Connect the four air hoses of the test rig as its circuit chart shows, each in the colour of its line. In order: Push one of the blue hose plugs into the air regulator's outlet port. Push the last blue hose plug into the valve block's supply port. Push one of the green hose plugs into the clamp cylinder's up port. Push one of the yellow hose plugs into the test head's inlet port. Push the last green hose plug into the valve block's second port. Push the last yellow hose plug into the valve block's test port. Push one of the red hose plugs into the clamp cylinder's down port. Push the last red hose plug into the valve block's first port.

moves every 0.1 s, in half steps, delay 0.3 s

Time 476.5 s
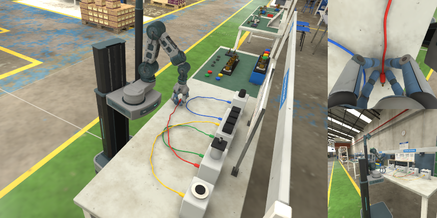C536 R548711559500600499456501590026t500478656i521500656m500523656r477500656e500595579

Rt500505500i496500500m500496500r504500500
Rt500506500i495500500m500496500r505500500
Rt500505500i495500500m500496500r505500500
Rt500505500i496500500m500496500r505500500
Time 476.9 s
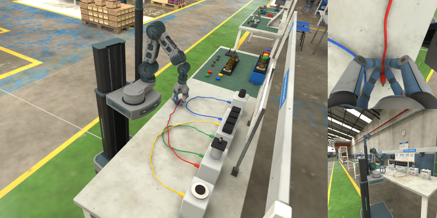C536 R548710559501600499456501590023t500480658i520500657m500521657r478500657e500595580

Rt500505500i496500500m500496500r505500500
Rt500506500i495500500m500496500r505500500
Rt500501499i494500500m500495500r505500500
Ri493500499m500494499r506500499
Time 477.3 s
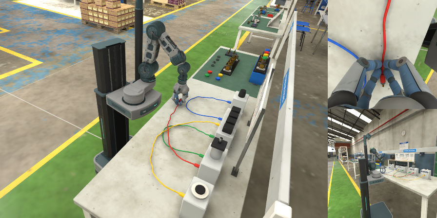C536 R548710559501600499456501590012t500486658i516500657m500517657r484500657e500595580

Ri498500499m500493499r508500499
Rm500498499
Rt500508496i485500493m500486493r514500493
Rt500524485i462500473m500464474r536500473
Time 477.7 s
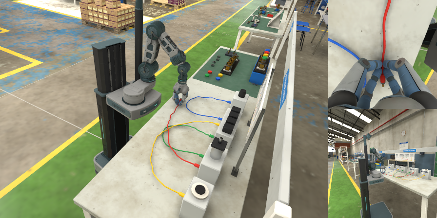C536 R548710559501600499456501590011t500486658i514500659m500516659r486500659e500595580

Rt500535472i448500449m500449450r550500448
Rt500537468i446500440m500446441r554500439
Rr553500440
R496506502t500533471m500448443
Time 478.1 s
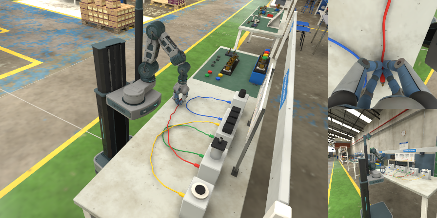C536 R549710559501600500456501590006t500489656i513500658m500514658r488500659e500595580

R496500502
R496488502
R499472502
R500470500
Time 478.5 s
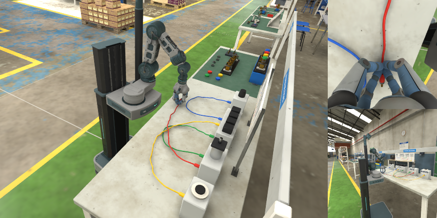C536 R548710559500600499456501590002t500492654i513500658m500513657r489500658e500595580

R500484500
hold
hold
hold
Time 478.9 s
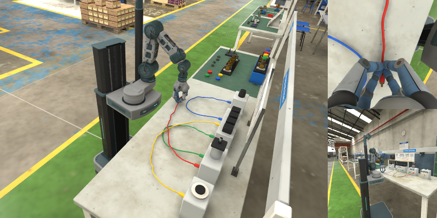C536 R548706559500600500456501590002t500492654i513500658m500513657r489500658e496595581

R502476487502506497500
R504454469502514494500
R505450448503528485500
R510460434503540478500
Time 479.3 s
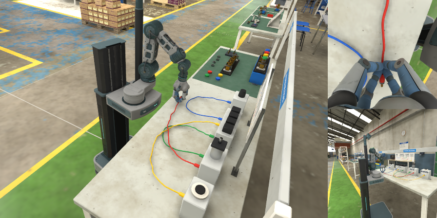C536 R548705559500600500456500590002t500492654i513500658m500513657r489500658e495595581

R511470428502546475500
R511478428504546476500
R512484431504548479500e511498495
R514486432504550479500
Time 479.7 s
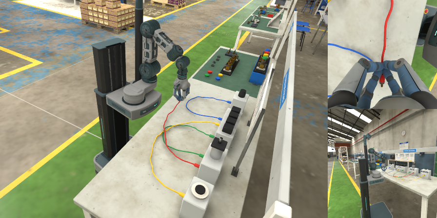C536 R550695547513599500478503598002t500492654i513500658m500512657r489500658e491595584

R511490436504548479500
R515494438504548479500t500533471
R516496439504548479500
R516496439505548477500
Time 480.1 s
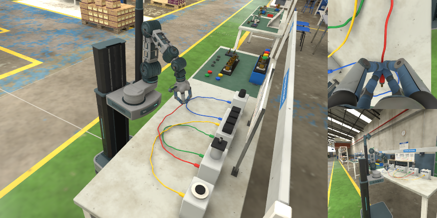C536 R553692535527596497510501600002t500492654i513500658m500512657r489500658e493595583

R519500438508548481500
R521502435510550488500
R526502436514548500500
R527504437518544512500
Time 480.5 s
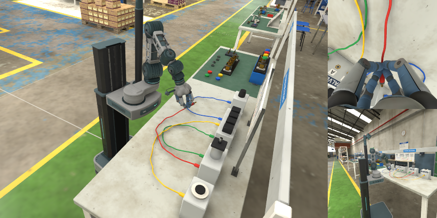C536 R557691519540591487548491587002t500492654i513500658m500512657r489500658e499595578

R531508439522542522500
R531510442523542527500
R535512444522538529500
R538514446520534532500
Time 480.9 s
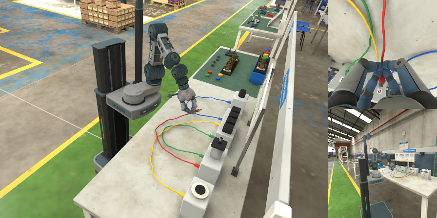C536 R562692506532594485575484565002t500492654i513500658m500512657r489500658e508595564

R546518449518530531500
R550518454516524527500
R547516461509514515500
R538510472
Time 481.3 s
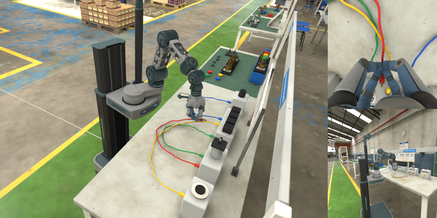C536 R568694495510599494590493542001t500492654i513500658m500512657r489500658e520599550

R520504487
R508500496498500499500
hold
hold
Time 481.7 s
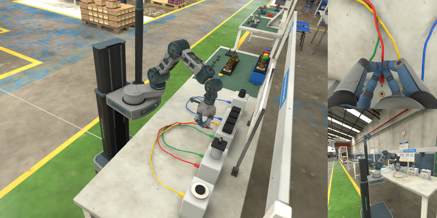C536 R578697487496600501595503531001t500492654i513500658m500512657r489500658e534606535

R507496497
R513494494
R517496492
R514498493500502500500
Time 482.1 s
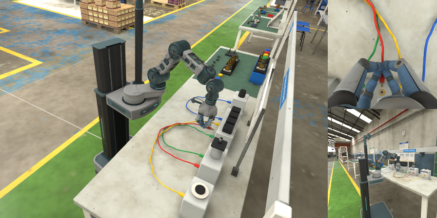C536 R578697487497600501595503531001t500492654i513500658m500512657r489500658e534606535

R512498493
R509498494
R511500495e509512497
R511500495
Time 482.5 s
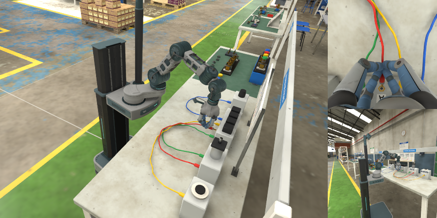C536 R581697485497600501595503530001t500492654i513500658m500512657r489500658e536607534

R509500497
R509500494
hold
hold
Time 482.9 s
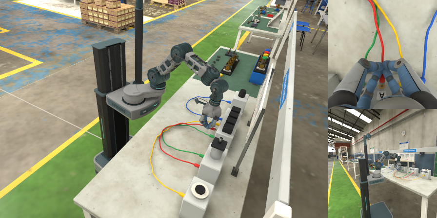C536 R584696484496600501595503530001t500492654i513500658m500512657r489500658e538609532

hold
hold
R509500494495500489500
R512502493490500482500
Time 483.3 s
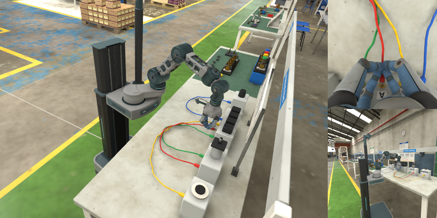C536 R584697484496600501595503530001t500492654i513500658m500512657r489500658e539609532

R514500493487502477500
R521500490487502477500
R526498486
R533496483494500491500
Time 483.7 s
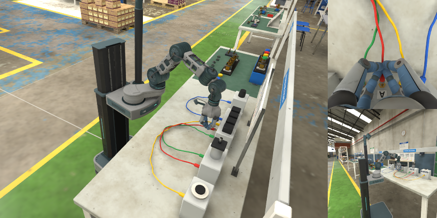C536 R584697484503600498596498529001t500492654i513500658m500512657r489500658e536608533

R539494480
R543492478
R544492476
R543492478494496491500
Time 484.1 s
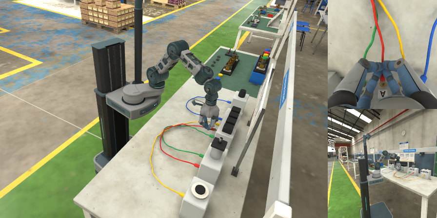C536 R584698484509599495596493527000t500493654i513500658m500512657r489500658e534607535

hold
hold
hold
hold
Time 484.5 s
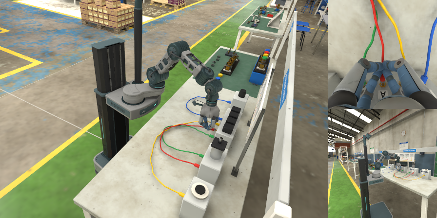C536 R584698483508600496596493527000t500493654i512500658m500512657r489500658e534607535

R517492492t500532472
R494494506493496493500
R487494508499496502500
R489494505507498514500
R492494502510498521500
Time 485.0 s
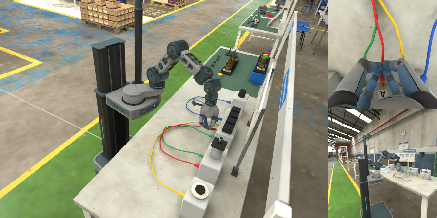C536 R584698484510599494596492528000t500493654i512500658m500512657r489500658e533607536

R493496503511498519500
R485498509507500512500
R475500512
R481498511
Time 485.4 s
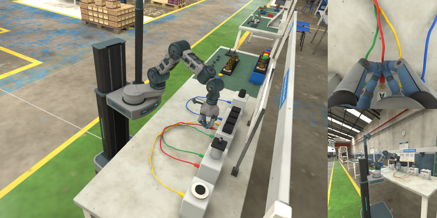C536 R582697485500600499595500530000t500493654i512500658m500512657r489500658e534606535

hold
hold
hold
hold
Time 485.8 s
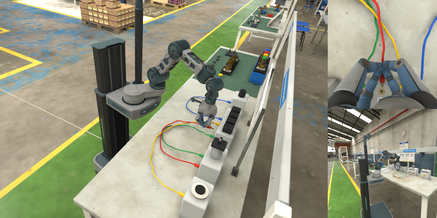C536 R578696487497600501595503530000t500493654i512500658m500512657r489500658e534606536

R508502496501502503500
R515502491
R519502489500502500500
R517502489500502500500
